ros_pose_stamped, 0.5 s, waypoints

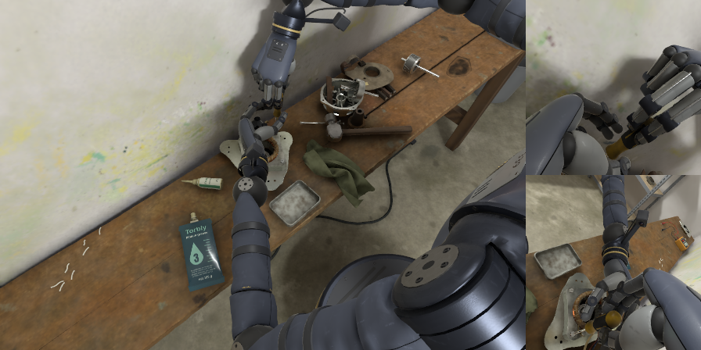R 557 16 193, 7 -1 -100, -39 92 -4, 14, tips 15 31 124, 24 61 125, 6 59 125, -10 43 56, -22 42 51. L 561 21 148, 11 -99 -7, -99 -11 -7, 30, tips 15 -24 125, 24 -69 125, 6 -69 125, -10 -41 66, -21 -39 59. Base. Camera 137 405 783, 41 -33 -85, -66 -75 -3
right_pose: {position: {x: 0.5572, y: 0.0156, z: 0.1933}, orientation: {x: -0.201, y: 0.979, z: -0.011, w: 0.034}}
right_gripper: {position: 0.0143}
right_thumb: {thumb_x: 0.0148, thumb_y: 0.0306, thumb_z: 0.1243}
right_index: {index_x: 0.0238, index_y: 0.0605, index_z: 0.1255}
right_middle: {middle_x: 0.0064, middle_y: 0.0593, middle_z: 0.1254}
right_ring: {ring_x: -0.0102, ring_y: 0.0431, ring_z: 0.0558}
right_little: {little_x: -0.0218, little_y: 0.0415, little_z: 0.0507}
left_pose: {position: {x: 0.5614, y: 0.0209, z: 0.1485}, orientation: {x: 0.527, y: -0.505, z: 0.526, w: 0.437}}
left_gripper: {position: 0.0296}
left_thumb: {thumb_x: 0.0152, thumb_y: -0.0244, thumb_z: 0.1247}
left_index: {index_x: 0.0242, index_y: -0.0690, index_z: 0.1253}
left_middle: {middle_x: 0.0065, middle_y: -0.0690, middle_z: 0.1254}
left_ring: {ring_x: -0.0100, ring_y: -0.0410, ring_z: 0.0655}
left_little: {little_x: -0.0211, little_y: -0.0389, little_z: 0.0594}
base: {forward: 0.0000, left: 0.0000, turn_left: 0.000}

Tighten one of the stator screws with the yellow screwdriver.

right_pose: {position: {x: 0.5555, y: 0.0114, z: 0.1920}, orientation: {x: 0.209, y: 0.977, z: 0.006, w: 0.034}}
right_gripper: {position: 0.0003}
right_thumb: {thumb_x: 0.0168, thumb_y: 0.0415, thumb_z: 0.1213}
right_index: {index_x: 0.0229, index_y: 0.0536, index_z: 0.1236}
right_middle: {middle_x: 0.0055, middle_y: 0.0542, middle_z: 0.1234}
right_ring: {ring_x: -0.0103, ring_y: 0.0434, ring_z: 0.0556}
right_little: {little_x: -0.0214, little_y: 0.0415, little_z: 0.0506}
left_pose: {position: {x: 0.5612, y: 0.0202, z: 0.1488}, orientation: {x: 0.527, y: -0.505, z: 0.526, w: 0.437}}
left_gripper: {position: 0.0293}
left_thumb: {thumb_x: 0.0154, thumb_y: -0.0251, thumb_z: 0.1248}
left_index: {index_x: 0.0241, index_y: -0.0690, index_z: 0.1253}
left_middle: {middle_x: 0.0065, middle_y: -0.0691, middle_z: 0.1254}
left_ring: {ring_x: -0.0100, ring_y: -0.0402, ring_z: 0.0656}
left_little: {little_x: -0.0207, little_y: -0.0390, little_z: 0.0595}
base: {forward: 0.0000, left: 0.0001, turn_left: 0.000}
